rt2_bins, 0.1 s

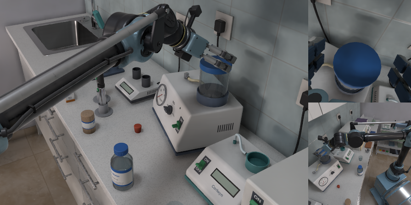R 592 738 307, 57 62 -55, 74 -68 0, 120. Camera 626 -154 711, -20 82 -54, 97 24 0

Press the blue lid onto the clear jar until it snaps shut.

0 120 119 136 128 128 128 0
